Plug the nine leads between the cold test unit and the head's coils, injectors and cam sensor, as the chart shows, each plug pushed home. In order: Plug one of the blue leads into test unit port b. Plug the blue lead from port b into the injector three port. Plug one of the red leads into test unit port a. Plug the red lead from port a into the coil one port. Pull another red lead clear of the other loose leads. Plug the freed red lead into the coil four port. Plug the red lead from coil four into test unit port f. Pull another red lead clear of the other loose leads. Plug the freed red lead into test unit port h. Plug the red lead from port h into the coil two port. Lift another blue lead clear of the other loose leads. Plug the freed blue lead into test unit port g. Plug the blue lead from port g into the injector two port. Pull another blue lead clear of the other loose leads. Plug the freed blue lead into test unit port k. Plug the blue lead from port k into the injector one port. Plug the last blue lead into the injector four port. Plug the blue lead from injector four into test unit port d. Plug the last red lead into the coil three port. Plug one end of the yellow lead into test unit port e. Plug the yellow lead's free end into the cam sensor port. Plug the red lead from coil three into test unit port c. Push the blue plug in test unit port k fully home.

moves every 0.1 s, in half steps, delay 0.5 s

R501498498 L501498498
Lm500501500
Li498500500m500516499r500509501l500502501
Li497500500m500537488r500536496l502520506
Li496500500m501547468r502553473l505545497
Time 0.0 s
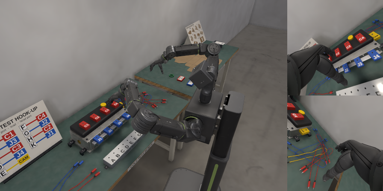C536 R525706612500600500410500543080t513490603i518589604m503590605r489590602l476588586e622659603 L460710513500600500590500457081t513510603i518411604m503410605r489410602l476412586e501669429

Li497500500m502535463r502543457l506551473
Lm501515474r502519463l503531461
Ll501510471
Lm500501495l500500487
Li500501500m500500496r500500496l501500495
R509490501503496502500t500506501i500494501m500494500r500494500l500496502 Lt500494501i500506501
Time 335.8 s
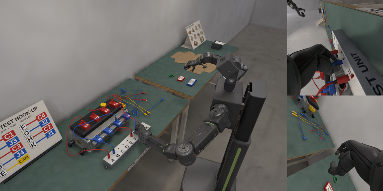C536 R596729658477595522404475507014t514521591i514558591m505536562r492534555l482533550e699714636 L486772517430557543451506413007t511474604i513445606m506462553r491464547l482465543e555725429

L545440526505480461500m500500502l501500501e499456494
L545446545506478457500m500500501l501500501
L543452564506478457500r500500502l500500501
L543458579506476457500l500500501
L543464590509476456500
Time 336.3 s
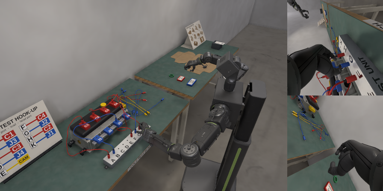C536 R596729658477595522404475507014t514521591i514558591m505536562r492534555l482533550e699714636 L494763513432560542454509412015t512480604i512440606m505464560r491466552l481467548e560719422

L542470599509474456500
L542476606509474456500
L542480611506474457500
L540484617508472458500
L541488620508472458500
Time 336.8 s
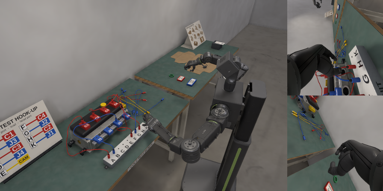C536 R596729658477595522404475507014t514521591i514558591m505536562r492534555l482533550e699714637 L503754524446577534473523406015t512480604i513441606m505464562r491466555l482467550e555711426

L539492623508472458500e441506602
L538496625506472459500
L538500625506470459500
L538506625508470460500
L537510626508468460500
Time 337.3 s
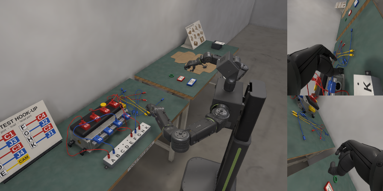C536 R596729658477595522404475507014t514521591i514558591m505536562r492534555l482533550e699714637 L511750544464588530496530405015t512480604i513441606m505464562r491466555l482467550e546709438

L535514625508468460500e479532628
L534518623508468460500e488534625
L534524620508468460500e497532626
L533530617508468460500
L531534613507468462500
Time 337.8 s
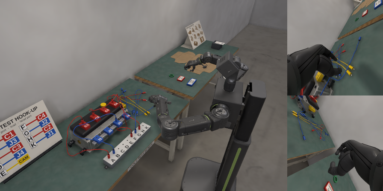C536 R596729658477595522404475507014t514521591i514558591m505536562r492534555l482533550e699714636 L519750569485595528524531408015t512480604i513441606m505464562r491466555l482467550e535712460

L529542608507468462500
L528548600507466462500
L527560590507466462500
L524568579507466462500
L520574562505468465500e539548569
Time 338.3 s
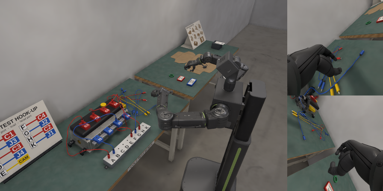C536 R596729658477595522404475507014t514521591i514558591m505536562r492534555l482533550e699714636 L527754595506595531551524418015t512480604i513441606m505464562r491466555l482467550e533718486

L515574544505470470500
L510554522504480479500
L505532508
hold
hold
